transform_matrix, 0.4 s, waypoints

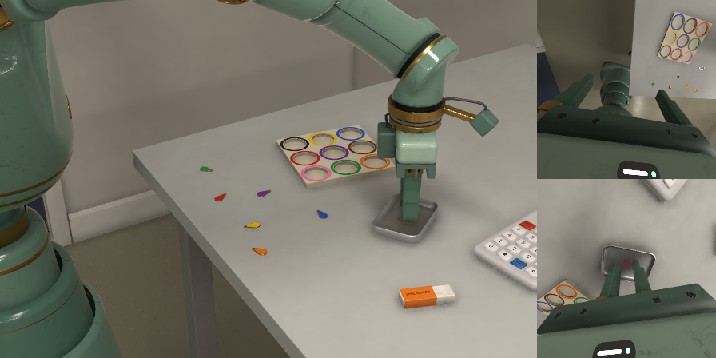R 545 -380 29, 0 1 -100, -37 -93 -1, 22. L 412 -2 256, 0 0 -100, 0 -100 0, 110. Camera 91 -1241 654, 25 82 -52, 95 -31 -3
right matrix: 0.928 -0.373 -0.004 0.545 -0.373 -0.928 0.009 -0.380 -0.007 -0.007 -1.000 0.029; gripper: 0.022
left matrix: 1.000 -0.001 0.000 0.412 -0.001 -1.000 0.001 -0.002 0.000 -0.001 -1.000 0.256; gripper: 0.110

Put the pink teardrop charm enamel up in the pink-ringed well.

right matrix: 0.931 -0.364 -0.003 0.545 -0.364 -0.931 0.008 -0.380 -0.006 -0.007 -1.000 0.015; gripper: 0.021
left matrix: 1.000 0.000 0.000 0.412 0.000 -1.000 0.001 -0.002 0.000 -0.001 -1.000 0.256
